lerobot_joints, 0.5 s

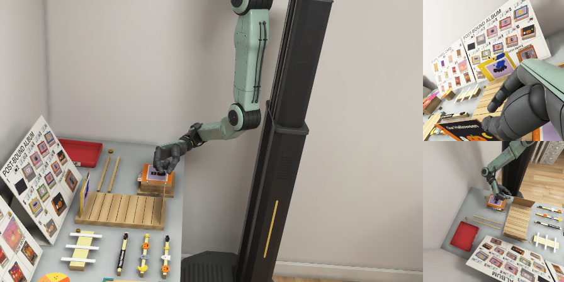R joints 60 -15 75 66 -99 -47, 310 40 127, 1 94 -34, 100 -1 0, 1, tips 20 42 149, 21 71 150, 8 53 90, -13 49 80. Torso joints 826. Base. Camera 316 1598 1071, -9 -88 -46, -99 4 12
{"j1.pos": 60.1, "j2.pos": -15.0, "j3.pos": 75.2, "j4.pos": 65.8, "j5.pos": -99.2, "j6.pos": -46.9, "grip.pos": 1, "thumb_x.pos": 19.5, "thumb_y.pos": 41.5, "thumb_z.pos": 148.7, "index_x.pos": 21.3, "index_y.pos": 70.9, "index_z.pos": 150.4, "middle_x.pos": 7.6, "middle_y.pos": 52.6, "middle_z.pos": 90.0, "ring_x.pos": -13.4, "ring_y.pos": 48.6, "ring_z.pos": 80.0, "t1.pos": 826.0, "forward.pos": 0.0, "left.pos": 0.0, "turn_left.pos": 0.0}

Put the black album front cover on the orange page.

{"j1.pos": 57.1, "j2.pos": -15.8, "j3.pos": 69.9, "j4.pos": 68.3, "j5.pos": -94.8, "j6.pos": -53.5, "grip.pos": 1, "thumb_x.pos": 19.5, "thumb_y.pos": 41.7, "thumb_z.pos": 149.0, "index_x.pos": 21.1, "index_y.pos": 70.9, "index_z.pos": 150.4, "middle_x.pos": 7.6, "middle_y.pos": 52.6, "middle_z.pos": 90.3, "ring_x.pos": -13.4, "ring_y.pos": 48.6, "ring_z.pos": 80.3, "t1.pos": 826.0, "forward.pos": 0.0, "left.pos": 0.0, "turn_left.pos": 0.0}
